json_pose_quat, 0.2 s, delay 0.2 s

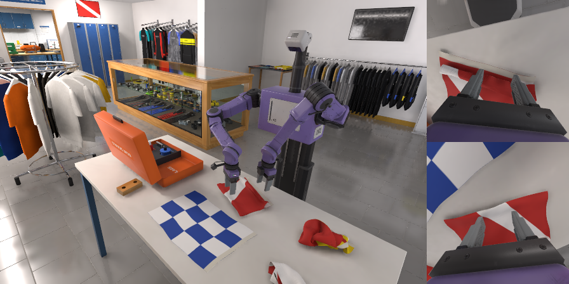R 504 -44 59, 0 0 -100, -48 -88 0, 59. L 353 55 59, -2 -10 -99, 35 93 -10, 61. Base. Camera 1297 604 776, -65 -64 -41, -71 71 2
{"right": {"position": [0.504, -0.044, 0.059], "rotation": [0.001, 0.969, -0.246, -0.001], "gripper": 0.059}, "left": {"position": [0.353, 0.055, 0.059], "rotation": [0.002, -0.178, -0.983, 0.050], "gripper": 0.061}, "base": [0.000, 0.000, 0.000]}

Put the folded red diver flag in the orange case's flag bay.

{"right": {"position": [0.517, -0.034, 0.051], "rotation": [0.001, 0.982, -0.190, -0.001]}, "left": {"position": [0.341, 0.022, 0.051], "rotation": [0.001, -0.185, -0.983, 0.004]}}
